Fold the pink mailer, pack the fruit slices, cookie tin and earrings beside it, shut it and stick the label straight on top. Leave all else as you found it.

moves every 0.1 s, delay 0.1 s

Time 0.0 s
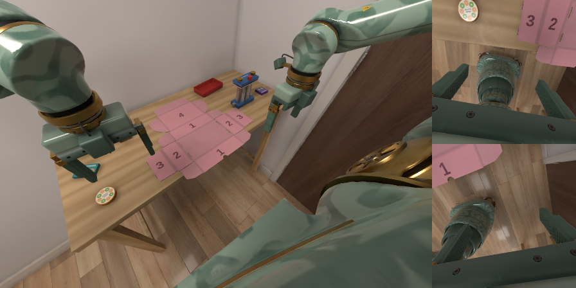C551 R550579334500600500583500556110e607498299 L450572294500600500583500556110e395517246 E466551

hold
R500497499 L500497499
R501491499e500491499 L501490499e503484496
R501482499e501483499 L501482499e506470493
R501475499501500500500e501477498 L501475499e508464491
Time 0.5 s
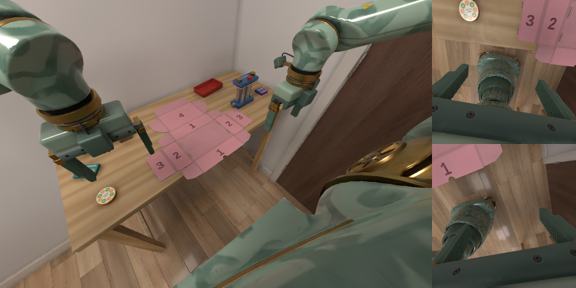C551 R550578335500600500583500556110e607498299 L450571294500600500583500556110e395517246 E466551

R501473498e501477497 L501473498501500500500e507466492
R500475499e501477498 L500474499e506470493
R499476500e500477499 L499476500e506471494
R500479500e500479500 L500479500e506474495
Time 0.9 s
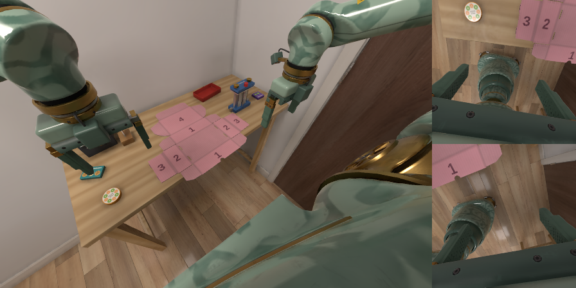C551 R548577337500600501583499556110e605497301 L448569297500600501583500556110e396511245 E466551

R500480500e500480500 L500480500e506476496
R500480500e500480500 L500480500e505477496
R500481500e500480501 L500481500e505477497
R500482500e499480502 L500483499499500500500e505477497
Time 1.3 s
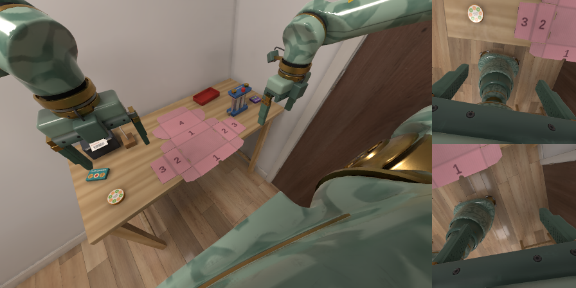C551 R546577341500600500583500556110e603498304 L446569300500600501583500556110e396510246 E466551

R500487500e498482503 L500487500e504480498
R500494500499500500500e498490503 Le502489499
hold
hold
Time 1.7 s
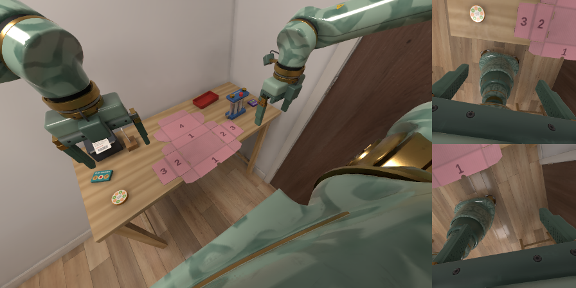C551 R544580343500600500583500556110e601498308 L445572302500600500583500556110e396509247 E466551

hold
hold
R487504497497507509460 L494500497500491493460
R474509495493514519460 L487501495499481485460
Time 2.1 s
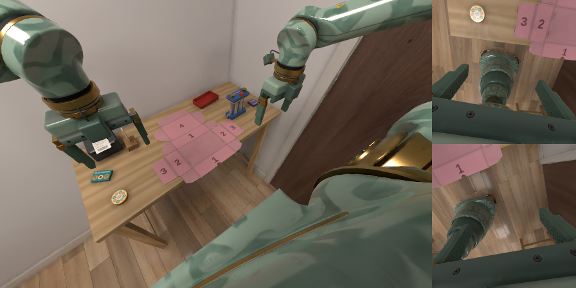C551 R544579342499600499583501555107e601498307 L445572302500600500583500556109e396509247 E466551

R465510494489518523460 L483502493498475481460
R462507493487519524460 L482502493497473481460
R461502494485520524500 L481501493497472481500
R459498495483521525500 L479500494496470480500
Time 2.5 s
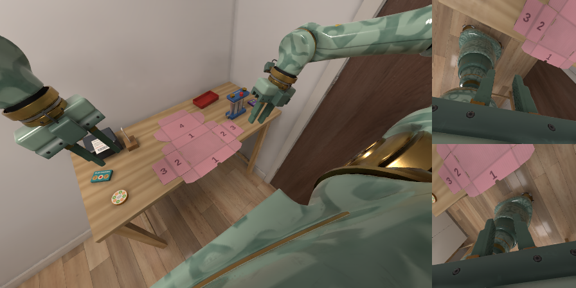C551 R530583340465593488588537529030e608513310 L438573299526596502555483582030e385518238 E466551

R457494497481521524500 L477499496496469480500
R456490499479521524500 L475498498496468479500
R457485502476522524500 L472496501496467478500
R459481505474522524500 L470493503496466478500
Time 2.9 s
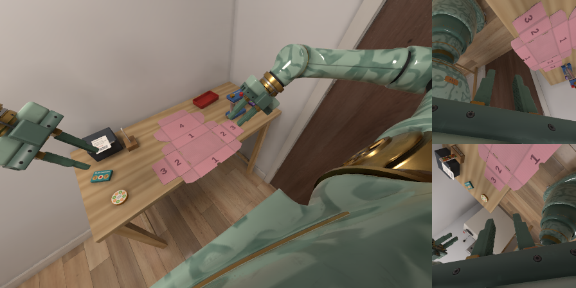C551 R512580339431570480573568488030e611532312 L428572298551585515506479598030e376529223 E466551

R461477508471522523500 L468489506496466478500
R464474512468522523500 L468486508497466477500
R467472515465521522500 L470482511499468475500
R471471518463520521500 L473478513500470474500
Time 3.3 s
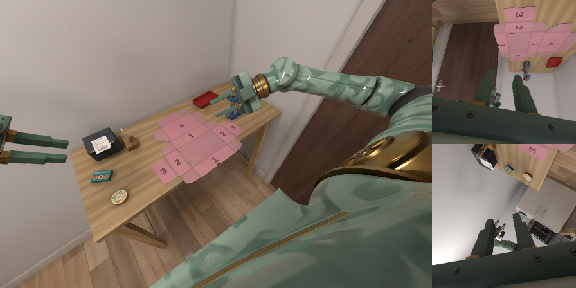C551 R498572342410539481543571445030e609549314 L416569301562570536460489591030e372537209 E466551

R475471521461518520500 L475473516500472473500e499509480
R479472523460516520500 L478469518500473472500e499505485
R482474525459514519500 L480466519501475470500
R484476527457512518500 L481464519501477468500
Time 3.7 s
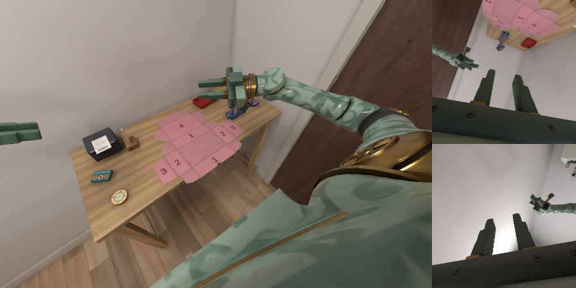C551 R486558352400500496504529404030e603564315 L404556308564542565424517563030e371541200 E466551

R486479529457510517500 L483462519501479467500
R488483529457509516500 L485462519501481466500
R490487529457508515500 L487463518501483464500
R491491530456507515500 L488465518501485462500
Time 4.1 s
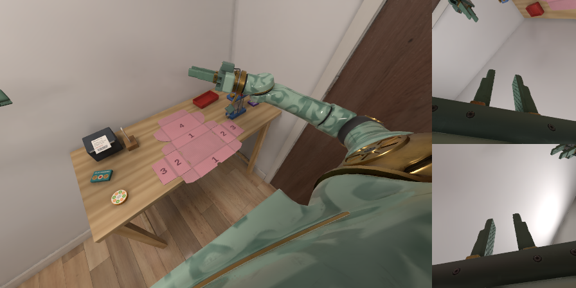C551 R481551362403482513492474404030e595572317 L398543315556516581424550543030e371544198 E466551

R492497529456507514500 L489468517500487461500
R492501528456506513500 L490471516498488459500
R493506526457506512500 L490477515497490459500
R493511524457506511500 L491483515496491459500
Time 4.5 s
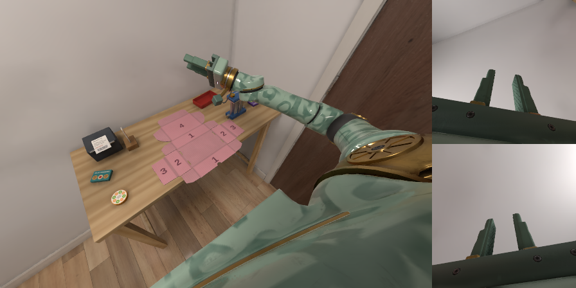C551 R476549375410479537498416446030e590573321 L392528323537488592462588527030e372548200 E466551

R493516521457506510500 L491490514495492459500
R493520517457506509500e489497507 L491497513494493460500
R493524512457506507500e489498506 L492504513492493460500
R494526507458506506500e490497507 L492511512490493461500
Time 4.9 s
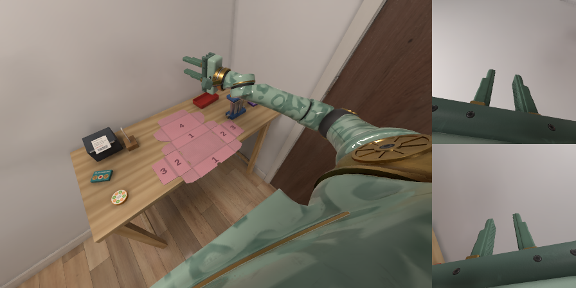C551 R473556384415495553510401505030e585572325 L388525329517480596516597518030e372550204 E466551

R495529502458507504500e490497507 L490519510489492461500
R495530497459507503500e490498506 L489526508487491462500
R495530491461507501500e490498506 L485532503486489464500
R497531487462508499500e489498506 L483537499484487466500
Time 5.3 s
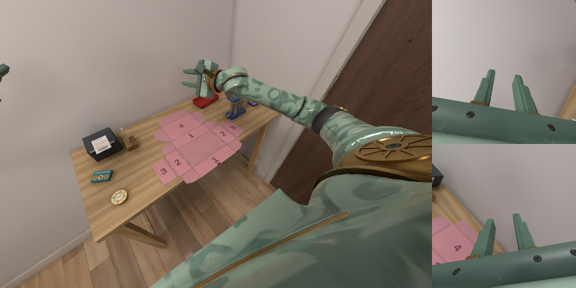C551 R471567385419519556517417554030e580572327 L384533333499491600560580508030e373550207 E466551

R498531482463509498500e489497506 L484543496483486467500
R500528479464509497500e490496506 L487545493482487468500
R502526477467509495500 L492547488482487470500
R504524475469509493500 L496547485481486471500
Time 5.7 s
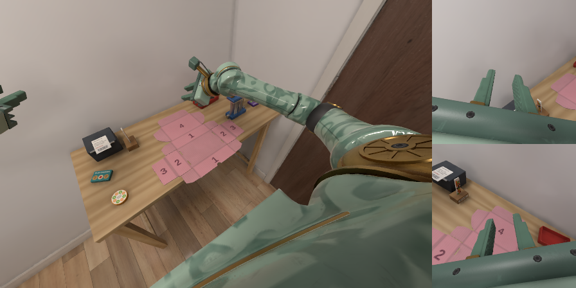C551 R470581377427552545526461588030e576571330 L377552331482523596591540508030e373549208 E466551

R506521475471510492500 L502547481480487473500
R509520475473510491500 L506545478480488475500
R512517475475511490500 L509543475479488477500
R514515476477511489500 L512541473479488478500
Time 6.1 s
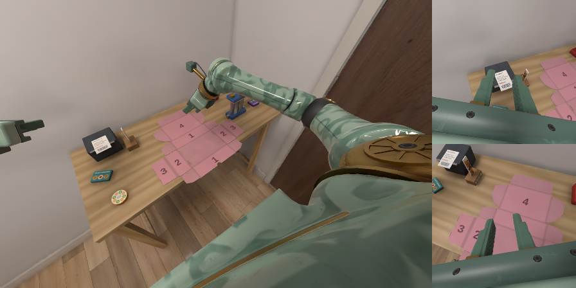C551 R472589368438572530535491593030e573569332 L378569325479552583598511518030e373548208 E466551

R516512478480512489500 L514537470479489481500
R517510480482512488500 L516533468479490482500
R519508481484512488500 L518530467479491484500
R520507483485512488500 L519526467479492485500
